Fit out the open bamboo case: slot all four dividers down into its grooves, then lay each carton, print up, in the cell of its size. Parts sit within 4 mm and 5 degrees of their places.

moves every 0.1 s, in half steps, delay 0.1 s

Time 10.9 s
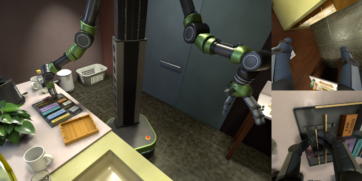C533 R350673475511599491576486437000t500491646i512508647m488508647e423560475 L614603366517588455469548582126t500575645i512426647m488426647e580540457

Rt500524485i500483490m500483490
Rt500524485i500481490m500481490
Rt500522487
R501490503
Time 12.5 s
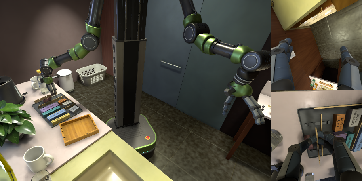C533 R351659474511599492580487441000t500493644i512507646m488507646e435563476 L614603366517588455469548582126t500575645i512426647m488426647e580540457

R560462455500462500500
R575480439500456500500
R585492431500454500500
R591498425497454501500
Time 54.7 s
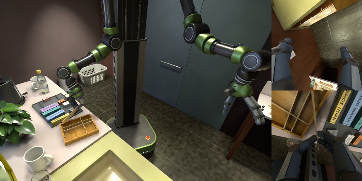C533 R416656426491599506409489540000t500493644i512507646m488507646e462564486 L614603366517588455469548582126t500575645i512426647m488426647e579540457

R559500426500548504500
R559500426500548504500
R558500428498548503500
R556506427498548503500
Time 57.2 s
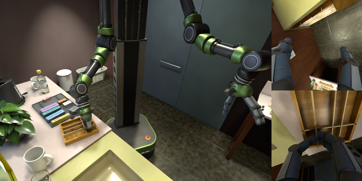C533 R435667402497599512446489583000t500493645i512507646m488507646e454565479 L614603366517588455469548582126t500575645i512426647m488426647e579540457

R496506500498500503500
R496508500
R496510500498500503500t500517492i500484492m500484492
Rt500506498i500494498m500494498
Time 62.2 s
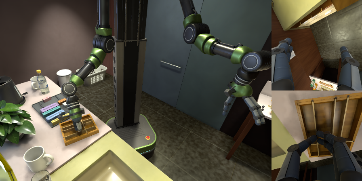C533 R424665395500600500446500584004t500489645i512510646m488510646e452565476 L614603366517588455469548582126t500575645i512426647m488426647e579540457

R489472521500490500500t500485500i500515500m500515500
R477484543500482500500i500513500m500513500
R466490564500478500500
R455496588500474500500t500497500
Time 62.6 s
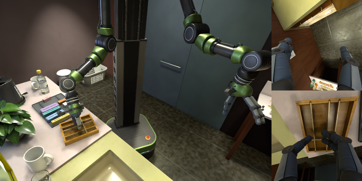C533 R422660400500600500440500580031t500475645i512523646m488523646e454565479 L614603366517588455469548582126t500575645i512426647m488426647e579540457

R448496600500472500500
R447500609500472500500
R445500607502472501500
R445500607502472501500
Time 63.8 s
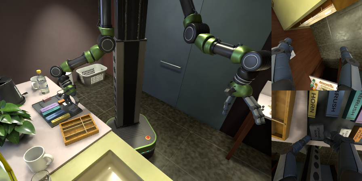C533 R398663445500600499411501546035t500474645i512526646m488525647e453565478 L614603366517588455469548582126t500575645i512426647m488426647e579540457

R499508502
hold
hold
R499506502
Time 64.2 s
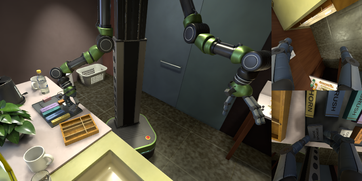C533 R398665445500600500411500546035t500474645i512526646m488525647e452565477 L614603366517588455469548582126t500575645i512426647m488426647e579540457

R499514502
R499520502500498500500
R500518500
R500514500
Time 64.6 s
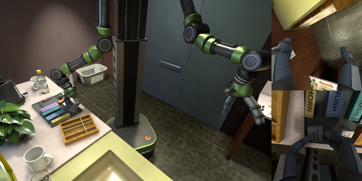C533 R398668445500600500411500545035t500474645i512526646m488525647e450565477 L614603366517588455469548582126t500575645i512426647m488426647e579540457

R502508501
R501504503
hold
hold
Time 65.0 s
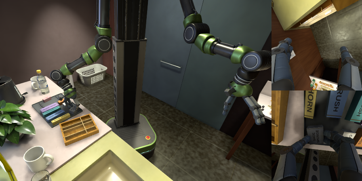C533 R398669445500600500411500545034t500474645i512526646m488525647e449565476 L614603366517588455469548582126t500575645i512426647m488426647e579540457

Rt500503500i500496500m500496500
Rt500504500i500495500m500495500
hold
Rt500504500i500501500m500501500
Rt500505500m500501500
hold
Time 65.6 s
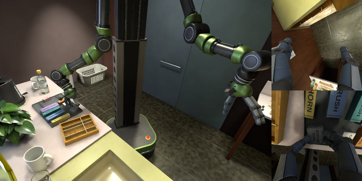C533 R398668445500600500411500545031t500476645i512524646m488524647e449565476 L614603366517588455469548582126t500575645i512426647m488426647e579540457

Rt500502499i500497499m500497499
Rt500505498i500494498m500494498
Rt500509497i500491498m500491498
Ri500492498m500491498
R501502503
R502494501
R502484501
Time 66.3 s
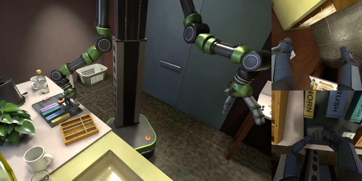C533 R398668445500600500411500545027t500477645i512521646m488521646e450565477 L614603366517588455469548582126t500575645i512426647m488426647e579540457

R502460501
R502442501500502500500
R508436495500506500500
R520444484500512500500
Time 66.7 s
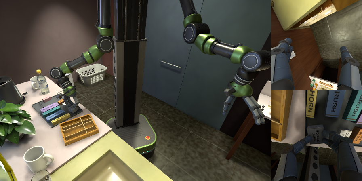C533 R398662445500600500411500546027t500477645i512521646m488521646e455565478 L614603366517588455469548582126t500575645i512426647m488426647e579540457

R537460464500520500500
R556474446500528500500
R575488427500532500500
R586494415497534501500
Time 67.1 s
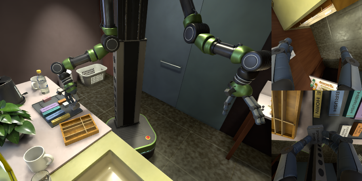C533 R405655438500600501418499557027t500477645i512521646m488521646e463564483 L614603366517588455469548582126t500575645i512426647m488426647e579540457

R592498409497534501500
R594500409497534501500
R592502412498534499500
R586506415497534498500
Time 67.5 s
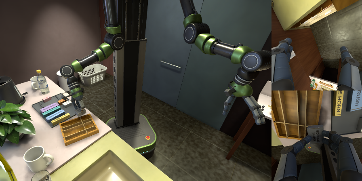C533 R421655422499600501431498572027t500477645i512521646m488521646e465563490 L614603366517588455469548582126t500575645i512426647m488426647e579540457

R570512431497530498500
R552520448496524500500
R531524470497514501500
R513526487
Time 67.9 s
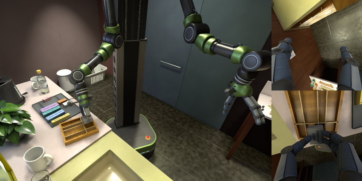C533 R434658410500600501445499584027t500477645i512521646m488521646e462564492 L614603366517588455469548582126t500575645i512426647m488426647e579540457

R502518497
hold
hold
hold
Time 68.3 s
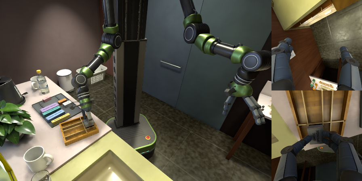C533 R434660409500600500445500584027t500477645i512521646m488521646e461564491 L614603366517588455469548582126t500575645i512426647m488426647e579540457

R502502504494500510500
R504506505490500520500
R506508506490500520500
R502510504
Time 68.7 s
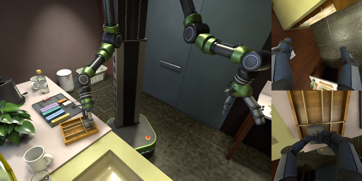C533 R434661410492600496446499584027t500477645i512521646m488521646e462563495 L614603366517588455469548582126t500575645i512426647m488426647e579540457

R502508504
R502508504
R502506504501500498500
R501504503502500497500
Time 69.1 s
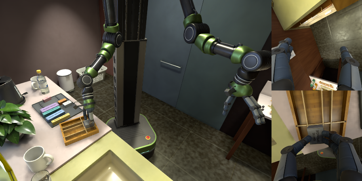C533 R435663410490599495446499584027t500477645i512521646m488521646e462563495 L614603366517588455469548582126t500575645i512426647m488426647e579540457

R497504501503500492500
R496504500505500489500
R492504497509500487500
R493504496509500487500
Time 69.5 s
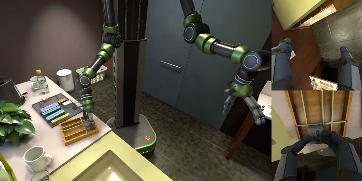C533 R434663410496600498446499584027t500477645i512521646m488521646e461564492 L614603366517588455469548582126t500575645i512426647m488426647e579540457

R494502498506500490500
hold
R499500502
hold
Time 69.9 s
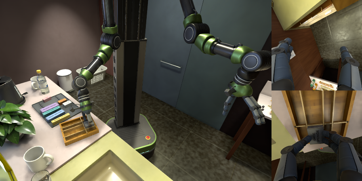C533 R434664409500600501445499584027t500477645i512521646m488521646e460564489 L614603366517588455469548582126t500575645i512426647m488426647e579540457

hold
R499506502
R499512502
R499516502
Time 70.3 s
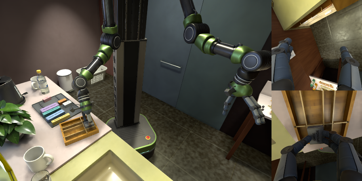C533 R434665409500600501445499584027t500477645i512521646m488521646e459564488 L614603366517588455469548582126t500575645i512426647m488426647e579540457

R499516502
hold
R501506503
Rt500505499i500496499m500496499
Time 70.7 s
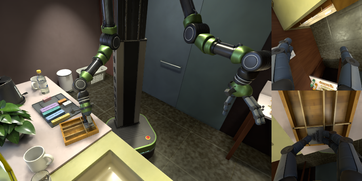C533 R434667409500600501446499584027t500477645i512521646m488521646e459564487 L614603366517588455469548582126t500575645i512426647m488426647e579540457

Rt500501500i500501500m500501500
Rt500496501i500504501m500504501
Ri500504501m500505501
Rt500495501i500504501
Rt500495501i500502500m500503500
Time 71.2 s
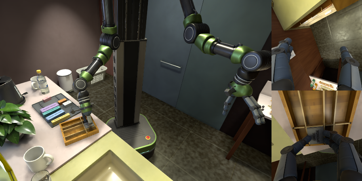C533 R434667409500600501446499584033t500475645i512525647m488525647e459564487 L614603366517588455469548582126t500575645i512426647m488426647e579540457

Rm500501500
Rt500496501
R500496500
R500488500
R500472500
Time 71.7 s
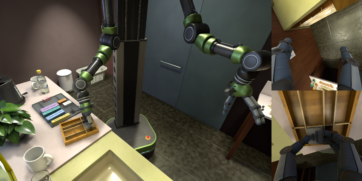C533 R434667409500600501446499584037t500472646i512526647m488526647e459564488 L614603366517588455469548582126t500575645i512426647m488426647e579540457

R499462502t500501500
R499468502
Rt500502499
hold
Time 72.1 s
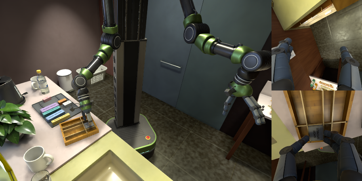C533 R434662409500600501445499584037t500472646i512526647m488526647e460564490 L614603366517588455469548582126t500575645i512426647m488426647e579540457

hold
hold
R498494503500494500500t500501500i500499500m500498500
R496490507500484500500t500504499i500497499m500496499
R490490512500472500500t500503500i500497500m500496500
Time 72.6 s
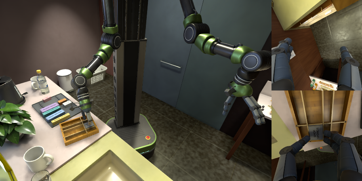C533 R433661409500600501443499582034t500474645i512525646m488525647e460564490 L614603366517588455469548582126t500575645i512426647m488426647e579540457

R485492516500462500500i500498500m500498500
R480496520500456500500t500505499i500496499m500496499
R476498523500454500500t500501500i500499500m500499500
R474498526500452500500t500504499i500497499m500496499
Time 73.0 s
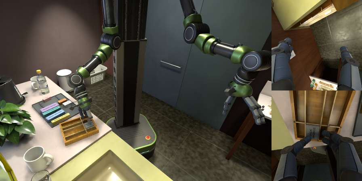C533 R430660412499600501424499565026t500478645i512522646m488521646e460564487 L614603366517588455469548582126t500575645i512426647m488426647e579540457

R475498527500452500500t500500501i500500501m500499500
R475498527500454500500t500504499i500497499m500497499
R474500526500454500500t500498501i500500501m500502501
R474500526500454500500t500498501
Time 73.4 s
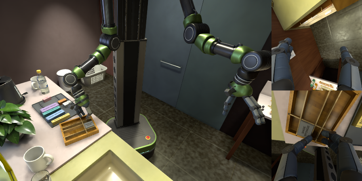C533 R426660417499600500409499541023t500480645i512520646m488519646e458565484 L614603366517588455469548582126t500575645i512426647m488426647e579540457

R475500527503452499500
R474498526502454501500m500501500
R474498526502454501500
R475498527500454500500
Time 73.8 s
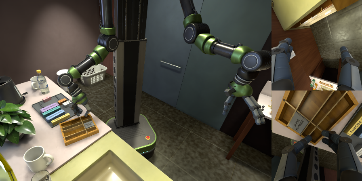C533 R421660421499600500401499514027t500477646i512521647m488521647e456565481 L614603366517588455469548582126t500575645i512426647m488426647e579540457

R475498527501454498500
R475500527501454498500
R475500527500454500500
R474498526500452500500
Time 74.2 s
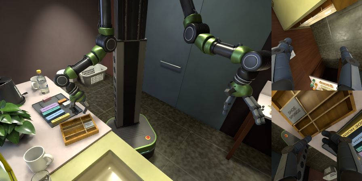C533 R416660426500600499402500482027t500477646i512521647m488521647e454565478 L614603366517588455469548582126t500575645i512426647m488426647e579540457

R474498526502452501500
R474500526502454501500
R477500525502454501500
R477498525500454500500
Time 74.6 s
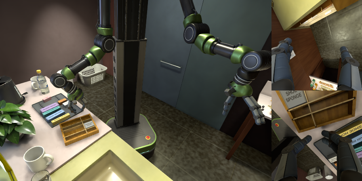C533 R412660430500600500409499458027t500477646i512521647m488521647e452565476 L614603366517588455469548582126t500575645i512426647m488426647e579540457

R475498527500454500500
R475498527500454500500
R475500527502454501500
R475500527502454501500
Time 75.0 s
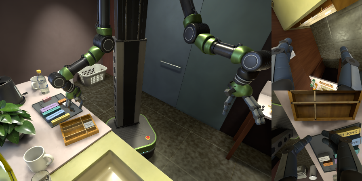C533 R407660435500600500427499431027t500477646i512521647m488521647e451565475 L614603366517588455469548582126t500575645i512426647m488426647e579540457

R475500527500454500500
R474498526500452500500
R475498527500452500500
R475498527502452501500
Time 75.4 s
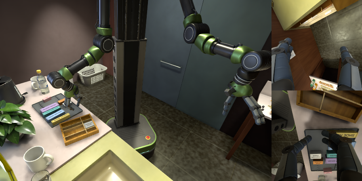C533 R403660438500600499447499415027t500477646i512521647m488521647e451565476 L614603366517588455469548582126t500575645i512426647m488426647e579540457

R475500527502454501500
R475500524502454501500
R474500526500454500500
R474498526500454500500
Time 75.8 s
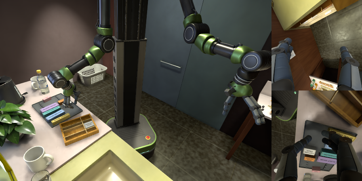C533 R399660443500600500473500404027t500477646i512521647m488521647e452565476 L614603366517588455469548582126t500575645i512426647m488426647e579540457

R475498527500454500500
R477498525499454502500
R475500527499454502500
R475500527502454501500
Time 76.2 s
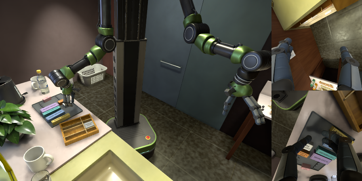C533 R395660447501600499501499400027t500477646i512521647m488521647e454565478 L614603366517588455469548582126t500575645i512426647m488426647e579540457

R474498526502454501500
R474498526502452501500
R475498527499454502500
R475500527499454502500
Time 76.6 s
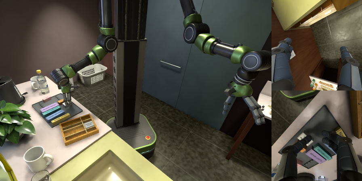C533 R389660452500600500533500406027t500477646i512521647m488521647e457565480 L614603366517588455469548582126t500575645i512426647m488426647e579540457

R474498526499454502500
R474500526502452501500
R475500527502454501500
R477502525500454500500
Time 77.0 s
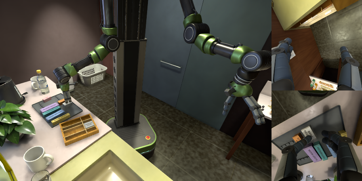C533 R385660456500600500558500419027t500477646i512521647m488521647e460565482 L614603366517588455469548582126t500575645i512426647m488426647e579540457

R478504524499454502500
R483510520499460502500
R486518515499468502500
R492524509500482500500
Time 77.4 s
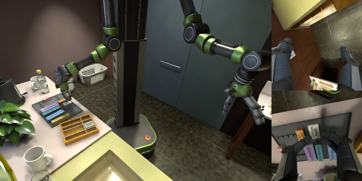C533 R382662459500600500575500434027t500477646i512521647m488521647e462565482 L614603366517588455469548582126t500575645i512426647m488426647e579540457

R495524504
R499518502
R501508503
hold
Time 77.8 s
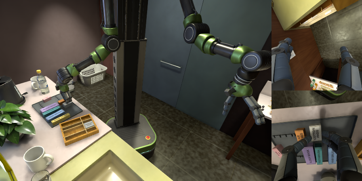C533 R381665459500600500577500436027t500477646i512521647m488521647e461565481 L614603366517588455469548582126t500575645i512426647m488426647e580540457

hold
R501506503
R501514503
R501518503
R501518503
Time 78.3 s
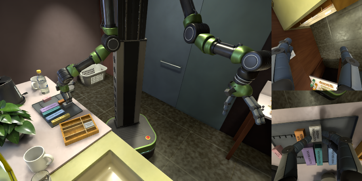C533 R382667460500600500576500436027t500477646i512521647m488521647e460565481 L614603366517588455469548582126t500575645i512426647m488426647e579540457

R499512502
R501508503
hold
hold
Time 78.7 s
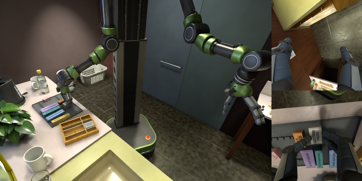C533 R382669460500600500576500435026t500478646i512521647m488521647e459565480 L614603366517588455469548582126t500575645i512426647m488426647e579540457

hold
Rt500505500i500494500m500495500
R499502502
Rt500505500i500494500m500495500
R502504501500500500500t500502499i500498499m500498499
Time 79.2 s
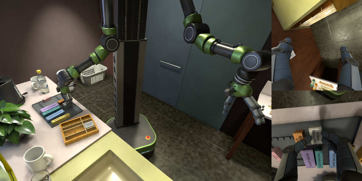C533 R381669460500600500576500436023t500479646i512519648m488519647e459565480 L614603366517588455469548582126t500575645i512426647m488426647e579540457

R502504501t500505498i500495498m500496498
Rt500508497i500493497m500494498
R499498502i500493498
R501490503m500495499
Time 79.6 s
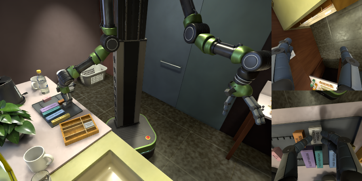C533 R382668460500600500577501436018t500481645i512517646m488517646e459565481 L614603366517588455469548582126t500575645i512426647m488426647e580540457

R501472503t500507498i500494499m500495499
R499450502
R504436498t500509498i500493498m500494498
R513438491500504500500
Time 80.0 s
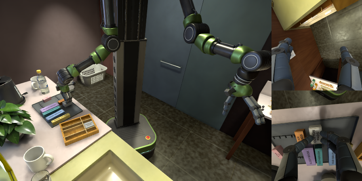C533 R381663460500600500576500436018t500482645i512517647m488517646e463564482 L614603366517588455469548582126t500575645i512426647m488426647e579540457

R527452480500508500500t500510497i500492497m500493498
R547468464500512500500
R564482448500514500500
R579492437500516500500
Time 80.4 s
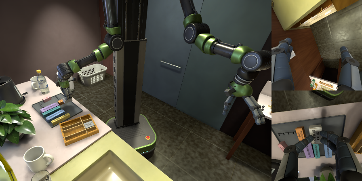C533 R389655454499600501572501431018t500482645i512517647m488517647e466564487 L614603366517588455469548582126t500575645i512426647m488426647e579540457

R587498428498516499500
R591500425498516499500
R592500424498516499500
R592500424498516499500
